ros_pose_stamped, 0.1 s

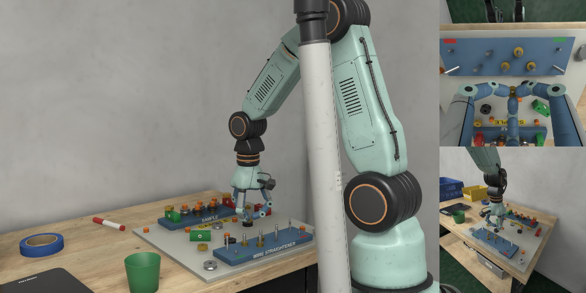R 340 52 82, 1 0 -100, 52 85 0, 12, tips 0 -14 132, 12 6 132, -12 7 132. Base. Camera -599 803 509, 80 -57 -19, -58 -81 -2
pose: {position: {x: 0.3395, y: 0.0515, z: 0.0816}, orientation: {x: 0.271, y: 0.963, z: -0.001, w: 0.004}}
gripper: {position: 0.0118}
thumb: {thumb_x: 0.0000, thumb_y: -0.0140, thumb_z: 0.1322}
index: {index_x: 0.0116, index_y: 0.0065, index_z: 0.1321}
middle: {middle_x: -0.0123, middle_y: 0.0075, middle_z: 0.1318}
base: {forward: 0.0000, left: 0.0000, turn_left: 0.000}

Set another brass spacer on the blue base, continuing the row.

pose: {position: {x: 0.3033, y: 0.0272, z: 0.0796}, orientation: {x: 0.254, y: 0.967, z: 0.000, w: 0.000}}
gripper: {position: 0.0000}
thumb: {thumb_x: 0.0000, thumb_y: -0.0039, thumb_z: 0.1251}
index: {index_x: -0.0024, index_y: -0.0015, index_z: 0.1201}
middle: {middle_x: 0.0017, middle_y: -0.0015, middle_z: 0.1198}
base: {forward: -0.0001, left: -0.0002, turn_left: 0.000}
